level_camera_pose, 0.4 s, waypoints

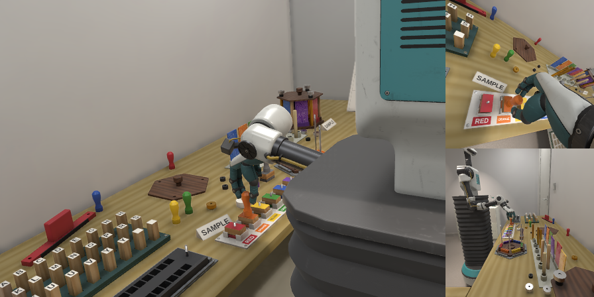R 12 462 1007, 1 100 0, -51 0 86, 32, tips 15 23 124, 23 71 125, 6 70 125, -10 40 65, -22 40 58. Base. Camera 546, -3 32 95, 99 10 0
R503616502501600500449500586032t500500500i500500500m500500500r500500500l500500500 B500500500

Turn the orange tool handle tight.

R503615502500600500402500518032t500499500i500501500r500500501l500500501
